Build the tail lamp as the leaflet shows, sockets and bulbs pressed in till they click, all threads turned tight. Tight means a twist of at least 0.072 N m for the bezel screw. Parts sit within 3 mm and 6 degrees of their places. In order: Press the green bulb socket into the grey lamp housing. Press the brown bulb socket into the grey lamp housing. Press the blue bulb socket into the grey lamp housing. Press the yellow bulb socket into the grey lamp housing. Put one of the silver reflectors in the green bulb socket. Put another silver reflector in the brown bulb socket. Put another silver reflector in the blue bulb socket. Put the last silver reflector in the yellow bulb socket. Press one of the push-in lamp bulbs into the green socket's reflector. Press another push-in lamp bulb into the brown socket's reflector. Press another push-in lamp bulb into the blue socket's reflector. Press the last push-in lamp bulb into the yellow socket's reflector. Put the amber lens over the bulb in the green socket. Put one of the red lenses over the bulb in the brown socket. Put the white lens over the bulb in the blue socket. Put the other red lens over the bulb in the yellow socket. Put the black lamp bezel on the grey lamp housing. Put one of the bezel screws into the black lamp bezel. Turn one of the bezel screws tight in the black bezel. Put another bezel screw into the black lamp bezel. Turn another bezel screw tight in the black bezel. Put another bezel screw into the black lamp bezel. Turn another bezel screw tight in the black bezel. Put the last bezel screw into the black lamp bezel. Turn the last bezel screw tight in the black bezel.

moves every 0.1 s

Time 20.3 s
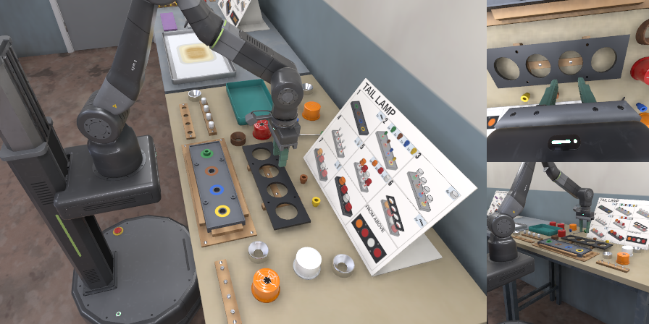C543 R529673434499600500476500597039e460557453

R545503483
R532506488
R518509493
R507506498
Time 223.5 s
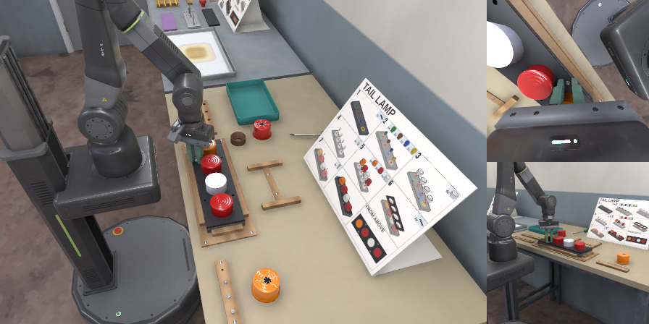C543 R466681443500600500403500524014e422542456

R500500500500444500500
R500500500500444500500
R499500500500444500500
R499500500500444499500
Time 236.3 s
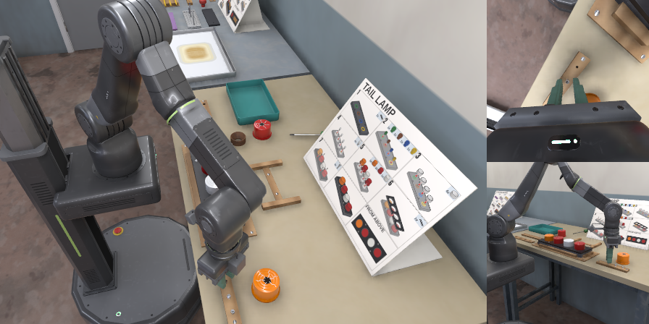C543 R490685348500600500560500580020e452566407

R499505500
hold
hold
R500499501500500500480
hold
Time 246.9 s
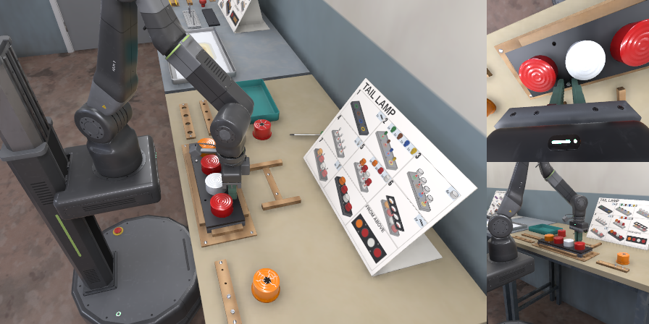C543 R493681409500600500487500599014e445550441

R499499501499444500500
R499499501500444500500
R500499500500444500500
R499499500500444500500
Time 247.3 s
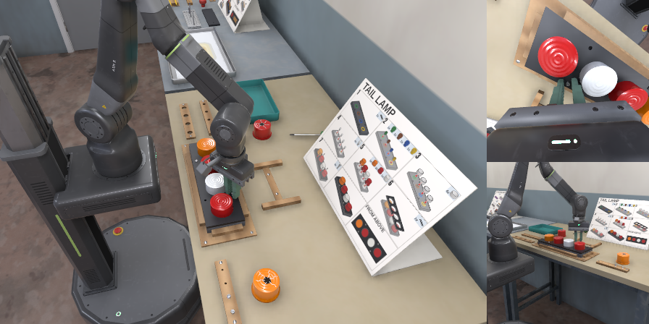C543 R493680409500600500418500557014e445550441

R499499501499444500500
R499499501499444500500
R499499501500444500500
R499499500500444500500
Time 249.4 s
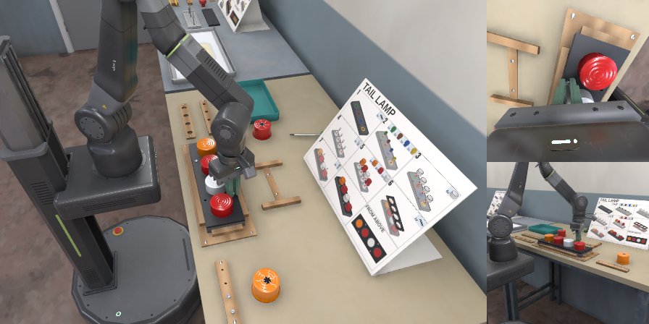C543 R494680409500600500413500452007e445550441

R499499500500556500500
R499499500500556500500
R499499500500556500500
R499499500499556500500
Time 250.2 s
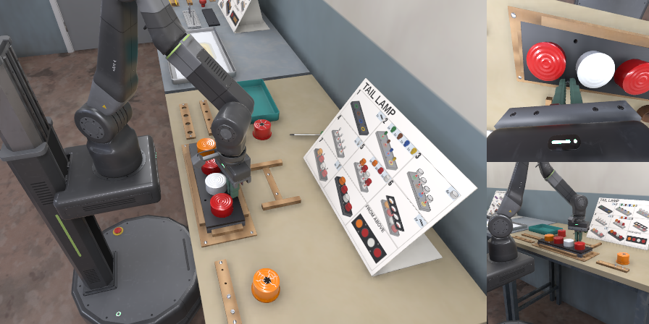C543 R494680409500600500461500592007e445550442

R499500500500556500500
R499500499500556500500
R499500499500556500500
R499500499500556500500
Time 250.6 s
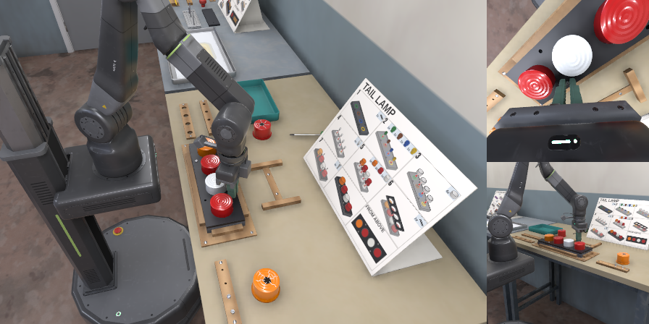C543 R494681409500600500542500591007e445550441

R499500500500556500500
R499500500499557500500
R499500500499556500500
R499500500500556499500
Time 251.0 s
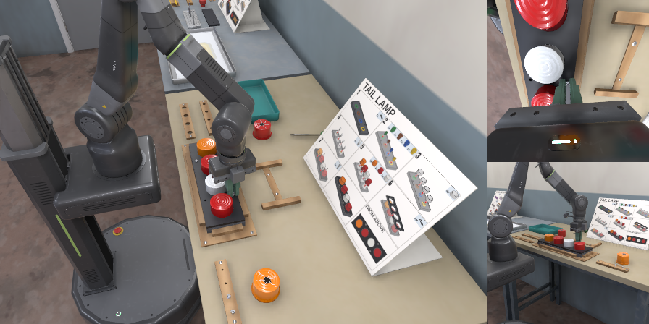C543 R494681409500600500596500530007e445550441

R499500500500556499500
R499500500500556500500
R499500500500556500500
R499500500500556500500
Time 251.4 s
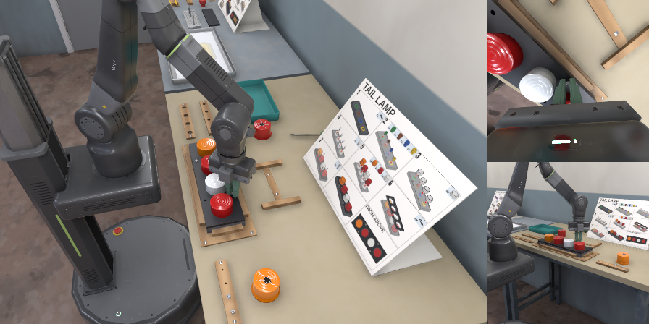C543 R494681409500600500586500449007e445550441

R499500500500556500500
R499500500500556500500
R499500500500556500500
R499500500499556500500
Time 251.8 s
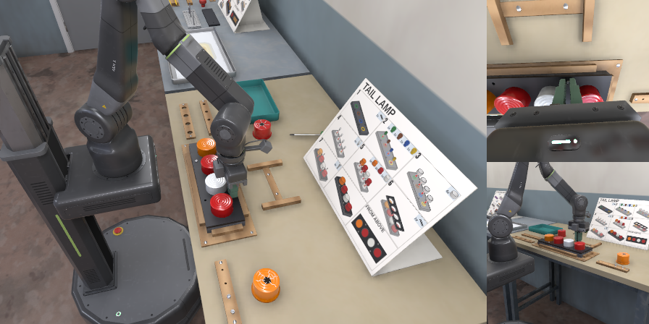C543 R493681409500600500519500402007e445550441

R499500500499544500500
R499500500500522500500
hold
hold
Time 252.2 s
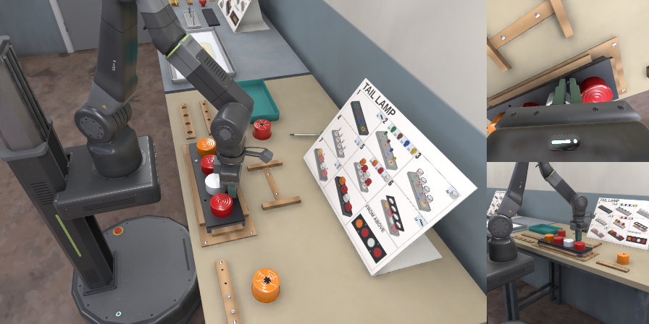C543 R493681409500600500489500401007e445550441

R499500500500499500510
R499500500500499500507
hold
hold
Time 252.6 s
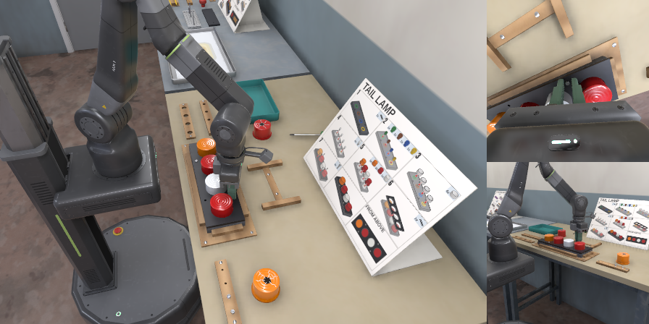C543 R493681409500600500490500400014e445550441

R500499501499496500500
R500499501499477500500
R499499501500456500500
R499500500500446500500
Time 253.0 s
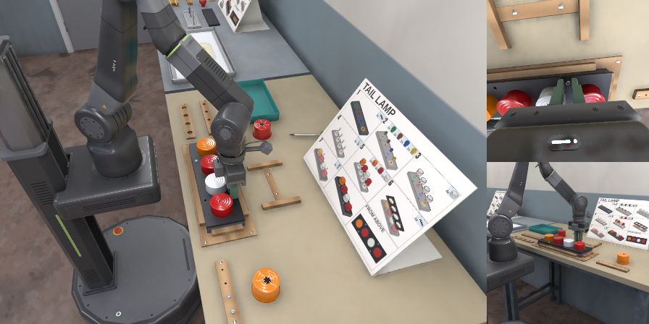C543 R493681409500600500533500406014e445550441

R499500500500444500500
R499499501500444500500
R499499501500444500500
R500499501500444500500
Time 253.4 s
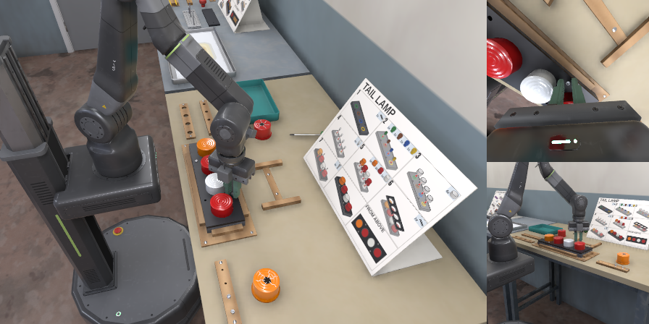C543 R493681409500600500592500462014e445550441

R500500500500444500500
R499500500500444500500
R499499500500444500500
R499499501500444500500
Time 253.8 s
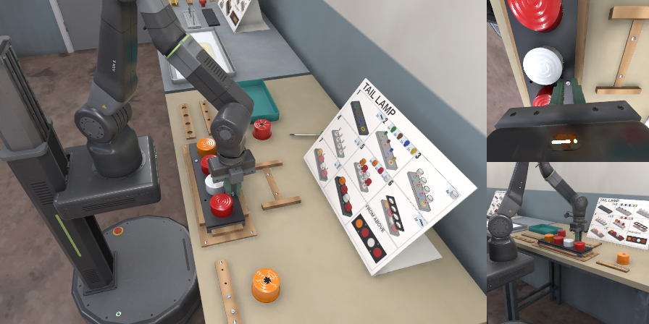C543 R494681409500600500590500543014e445550441

R499499501499444500500
R499500501499444500500
R500500501500444500500
R500500500500444501500
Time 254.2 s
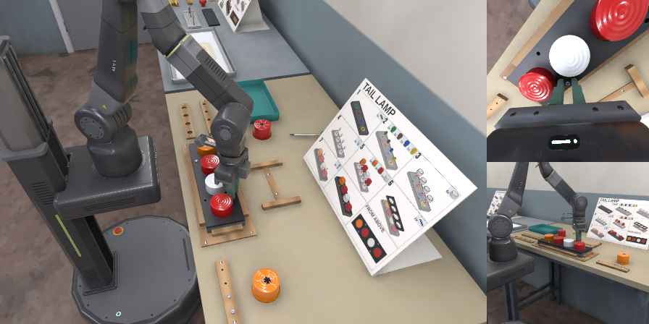C543 R494681409500600500529500596014e445550441

R499499500500444500500
R499499501500444500500
R499499500500444500500
R500500500500444500500
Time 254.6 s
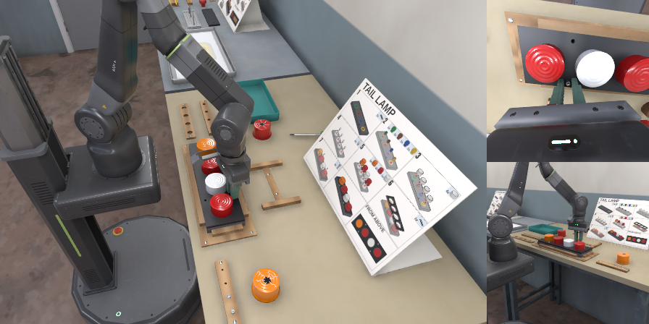C543 R494681409500600500448500585014e445550441

R499500500500444500500
R499499501499444500500
R499499501499444500500
R499499501500444500500
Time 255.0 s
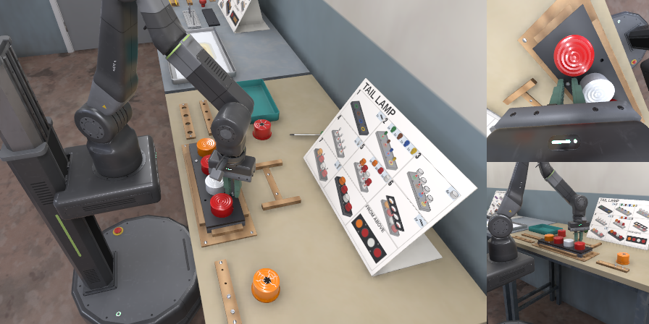C543 R494681409500600499402500519014e445550441

R499500500500444500500
R500500500500444500500
R499499501500444500500
R499499501500444500500
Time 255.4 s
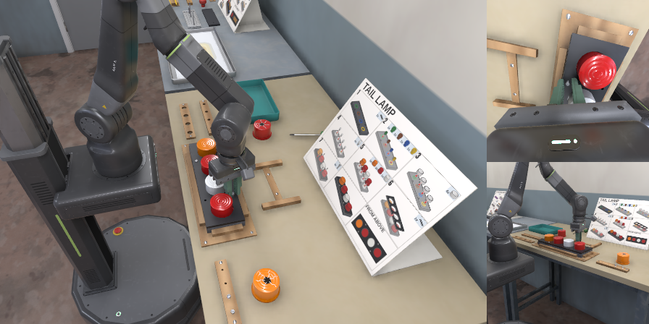C543 R493681409500600500420500439014e445550441

R499499501500448500500
R500500500500467500500
R500500500500488500500
hold
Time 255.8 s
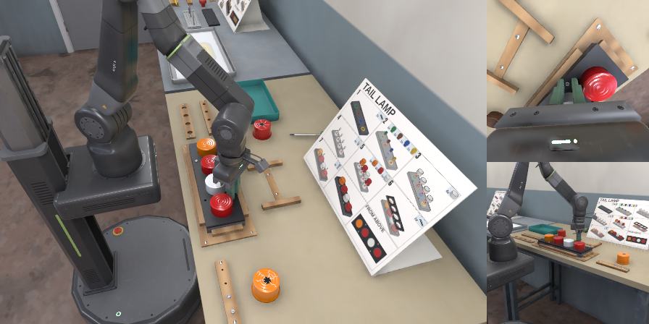C543 R494681409500600500450500413014e445550441

R499499501
R499499501500500500485
hold
hold
hold
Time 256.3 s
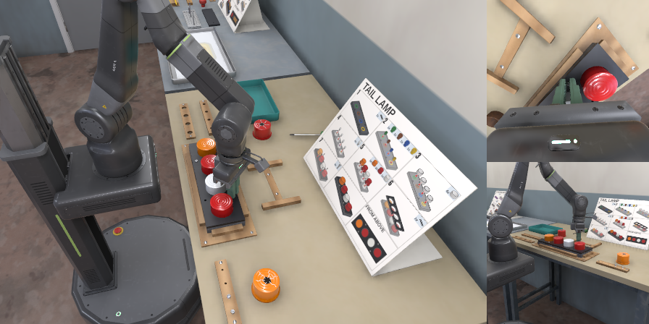C543 R494681409500600500450500413007e445550441

R499500500500504500500
R499500500500524500500
R499500500500544500500
R499500500500554500500
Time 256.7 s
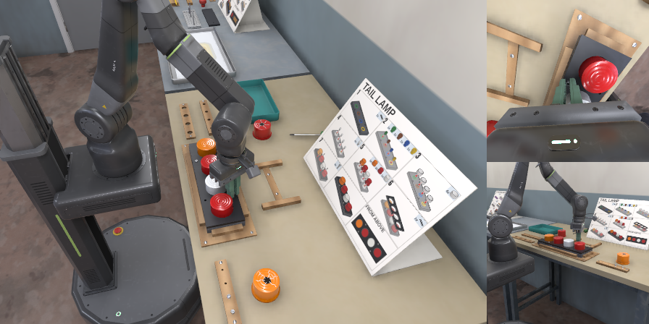C543 R494681409500600500418500443007e445550441

R499500500500556500500
R499500500499556500500
R499500500499556500500
R499500500500556500500
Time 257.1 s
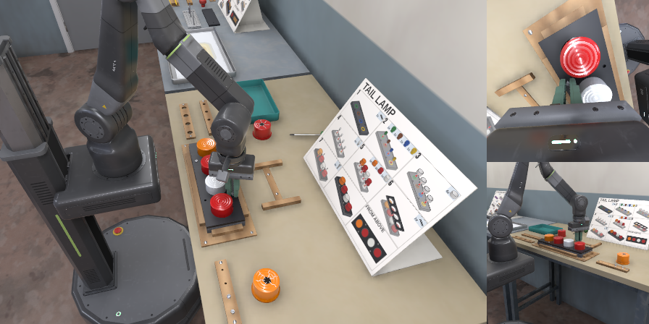C543 R494681409500600500403500523007e445550441

R499500500500556500500
R499500500500556500500
R499500500500556500500
R499500500500556500500
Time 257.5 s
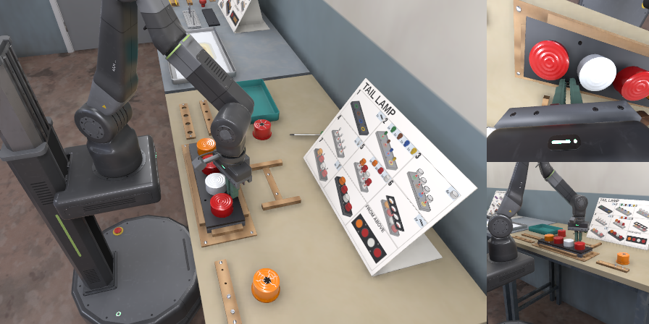C543 R493681409500600500452500588007e445550441

R500500500499556500500
R500500500499556500500
R500500500500556500500
R500500500500556500500
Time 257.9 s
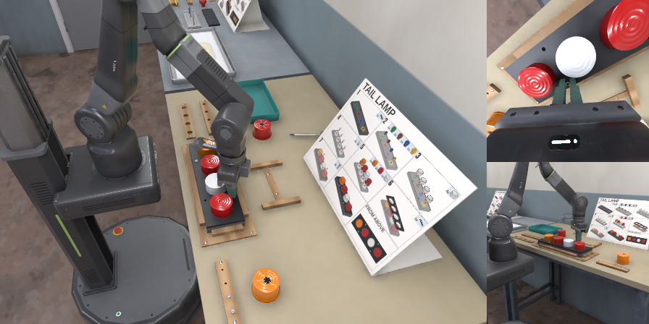C543 R493681409500600500533500594007e445550441

R500500500500556499500
R500500500500556499500
R500500500500556500500
R500500500500556500500
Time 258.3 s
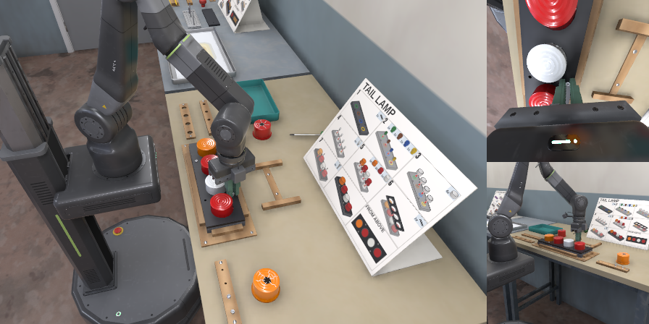C543 R494681409500600500592500539007e445550441

R500500500499556500500
R500500500499556500500
R500500500500556500500
R499500500500556500500
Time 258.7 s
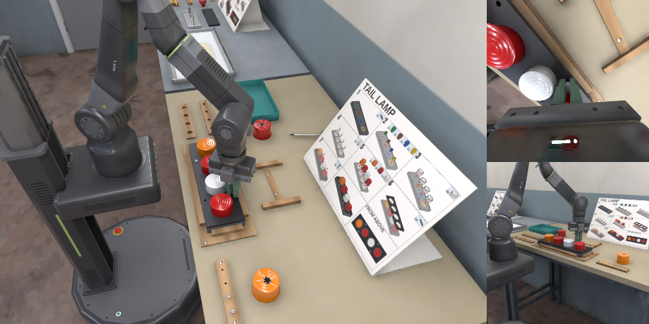C543 R494681409500600500591500458007e445550441

R499500500500556500500
R499500500500556500500
R499500500499556500500
R499500500499556500500
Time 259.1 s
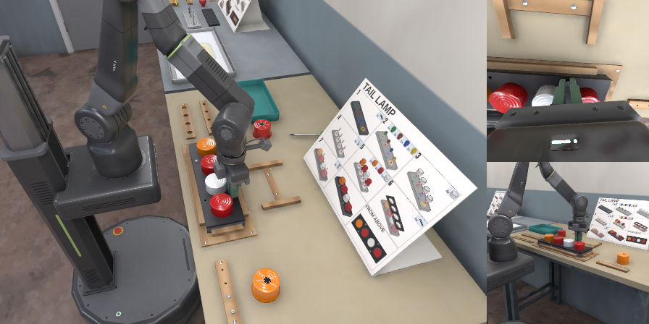C543 R494681409500600500529500404007e445550441

R499500500500552500500
R499500500500533500500
R499500500500512500500
hold
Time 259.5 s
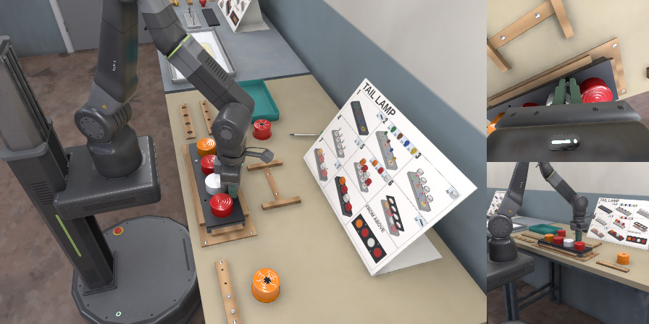C543 R494681409500600500490500401007e445550441

hold
R499500500499500500510
R499500500499500500507
hold
hold
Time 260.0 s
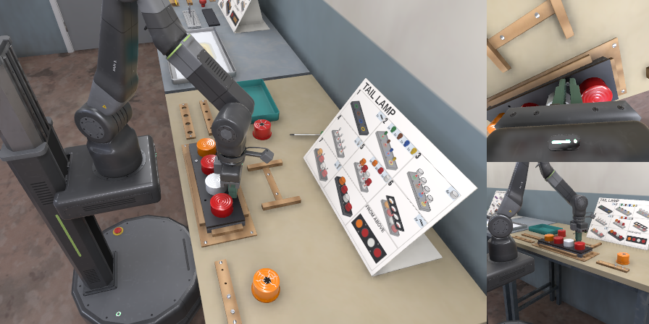C543 R494681409500600500490500401011e445550441

hold
hold
R499500501500488500500
R499500501500465500500
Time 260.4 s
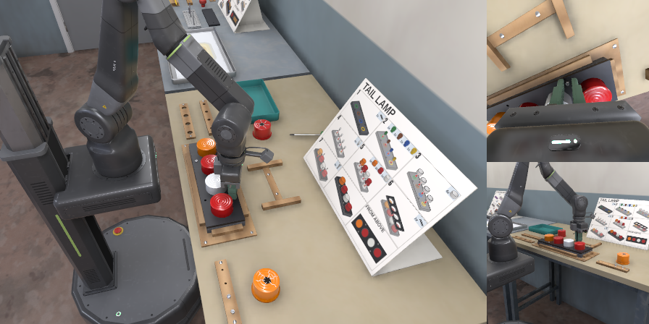C543 R494681409500600500497500400014e445550441

R500499501500449500500
R500499501500445500500
R499499500500444500500
R499500500500444500500
